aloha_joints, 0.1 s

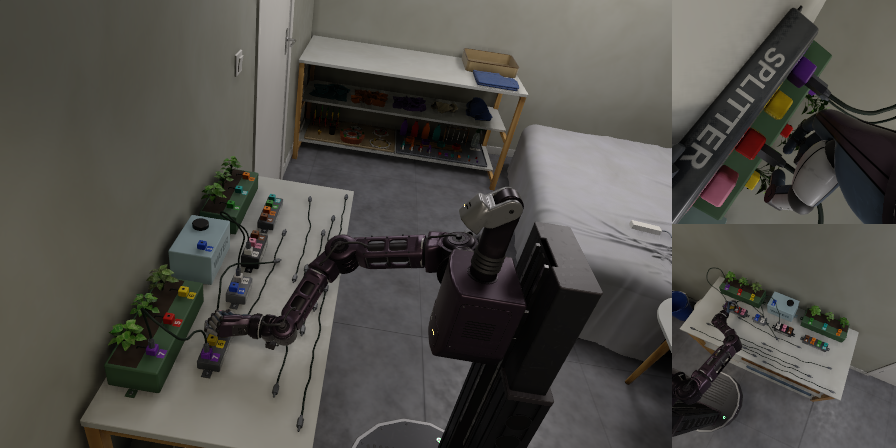R joints 76 11 -110 73 -12 -71 31, 681 -28 80, 75 -65 -11, 65 76 3, 11, tips 14 22 91, 15 56 91, 5 36 60, -9 34 52, -18 33 47. Torso joints 580. Base. Camera 371 905 1075, 2 -82 -57, -99 -11 12
[1.327, 0.186, -1.921, 1.281, -0.217, -1.232, 0.538, 0.14, 0.014, 0.022, 0.091, 0.015, 0.056, 0.091, 0.005, 0.036, 0.060, -0.009, 0.034, 0.052, -0.018, 0.033, 0.047, 0.580, 0.000, 0.000, 0.000]

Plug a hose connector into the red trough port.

[1.327, 0.186, -1.921, 1.282, -0.217, -1.233, 0.538, 0.18, 0.014, 0.021, 0.091, 0.014, 0.058, 0.092, 0.005, 0.037, 0.063, -0.009, 0.034, 0.054, -0.018, 0.033, 0.048, 0.580, 0.000, 0.000, 0.000]
